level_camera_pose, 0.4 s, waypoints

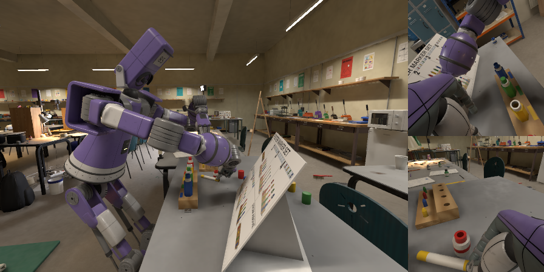R 70 338 860, -46 82 34, 60 0 80, 0, tips 16 39 124, 17 52 125, 6 44 66, -10 41 60. L -15 157 878, 0 100 0, -23 0 97, 29, tips 15 -16 125, 15 -78 125, 6 -43 74, -10 -40 66. Base. Camera 1181, 0 15 99, 100 1 0
R517584465454582534560500580000t500500500i500500500m500500500r500500500 L496539470500600500477500597029t500500500i500500500m500500500r500500500 B500500500

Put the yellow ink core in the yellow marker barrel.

R517585465454582534560501580021t498480500i498519501m500498505r500499504 Lr500500499
